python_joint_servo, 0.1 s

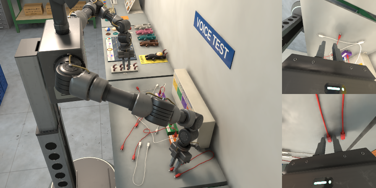R joints 76 28 -120 58 -71 12 -76, 506 -387 21, -30 -10 -95, 33 -94 0, 24. L joints 92 71 -117 114 -55 7 43, 391 390 152, -2 -34 -94, 100 4 -3, 24. Torso joints 841. Base. Camera 180 -1137 1086, 16 78 -60, 98 -20 0
right.servo_j([1.329, 0.483, -2.091, 1.010, -1.231, 0.213, -1.330])
right.gripper.move(0.024)
left.servo_j([1.608, 1.246, -2.039, 1.997, -0.952, 0.115, 0.754])
left.gripper.move(0.024)
torso.move(0.841)
base.move(0.000, 0.000, 0.000)

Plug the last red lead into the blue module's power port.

right.servo_j([1.317, 0.478, -2.093, 0.995, -1.220, 0.213, -1.335])
left.servo_j([1.608, 1.246, -2.039, 1.998, -0.951, 0.114, 0.754])
